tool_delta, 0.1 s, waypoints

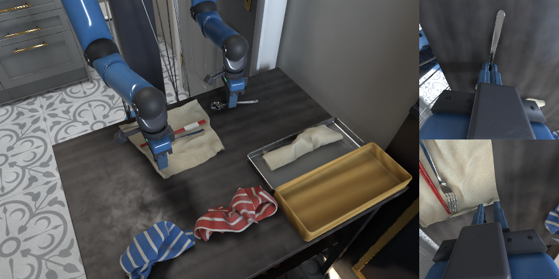R -143 733 552, 0 100 0, 46 0 -89, 21. L 72 772 835, -1 100 0, 27 0 -96, 5. Base. Camera 790, 0 76 65, 100 1 0

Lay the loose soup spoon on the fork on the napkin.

R500500500500501499500 L496502485500501499497 B500500500
